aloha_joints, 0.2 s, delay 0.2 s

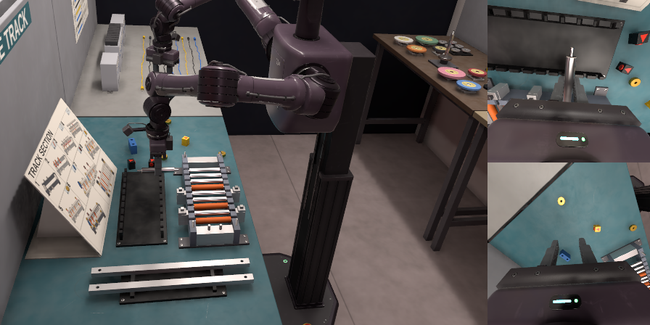R joints 141 50 -141 105 -74 27 75, 473 -314 219, 0 0 -100, -86 50 0, 40. L joints 104 20 -116 92 -68 12 -18, 498 79 88, 0 0 -100, 0 -100 0, 17. Torso joints 787. Base. Camera 499 1299 898, -18 -82 -53, -98 17 8
[1.823, 0.350, -2.030, 1.607, -1.192, 0.216, -0.321, 0.15, 2.458, 0.868, -2.456, 1.829, -1.291, 0.471, 1.310, 0.36, 0.787, 0.000, 0.000, 0.000]

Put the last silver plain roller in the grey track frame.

[1.800, 0.323, -1.926, 1.886, -1.235, 0.121, -0.022, 0.00, 2.456, 0.866, -2.456, 1.827, -1.290, 0.471, 1.310, 0.36, 0.787, 0.000, 0.000, 0.000]
